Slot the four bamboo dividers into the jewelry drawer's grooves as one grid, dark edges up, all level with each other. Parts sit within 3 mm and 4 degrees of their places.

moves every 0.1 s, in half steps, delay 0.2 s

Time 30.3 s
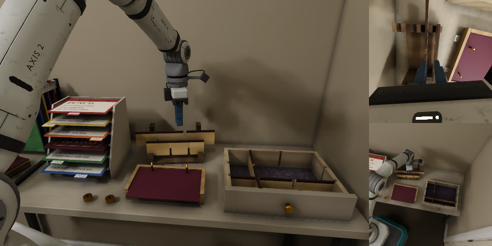C523 R494579440501600499511499401016e458474368

R493500504501510502500
R498500501500504500500
hold
hold
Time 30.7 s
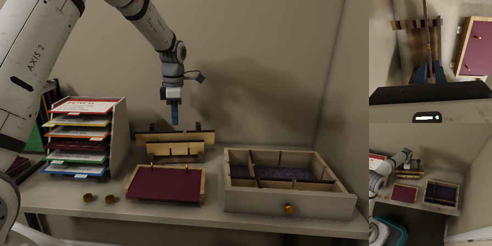C523 R492579441500600499502499400016e457474369

R498504501
R498510501503500501500
R496524502
R498536501
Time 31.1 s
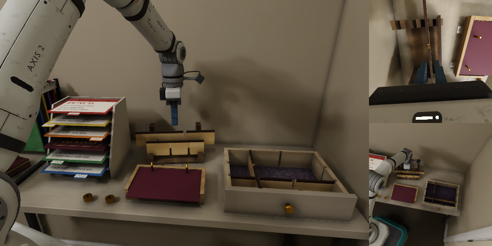C523 R492580442500600500502500400016e457474369

R498544501
R500540500
R500528500
R499516498
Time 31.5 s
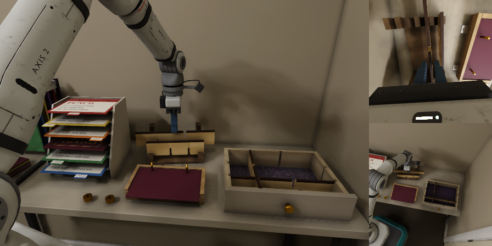C523 R492589442500600500502500400016e459477372

R500506500
hold
R500500500500500500484
hold
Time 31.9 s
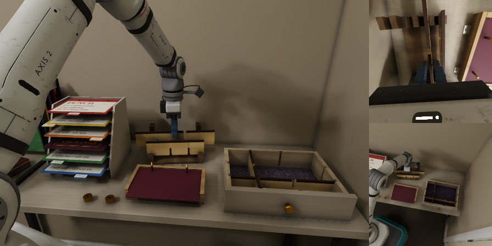C523 R492591442500600500502500400016e459478373

hold
hold
hold
hold
